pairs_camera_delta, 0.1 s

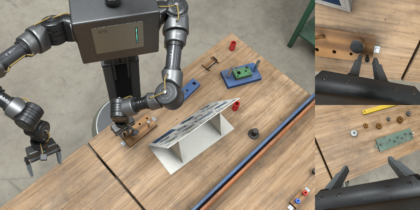R -462 255 1461, -3 80 60, -80 33 -49, 110. L -167 142 1774, -1 48 87, -80 52 -30, 30. Base. Camera 1679, 1 -48 -88

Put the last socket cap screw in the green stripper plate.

R: position x=+0 y=+0 z=+0 | L: position x=+0 y=+0 z=+0 rotation rx=-0.1 ry=-0.1 rz=+0.1 grip=-30 | base forward=+0 left=+0 turn_left=+0.0
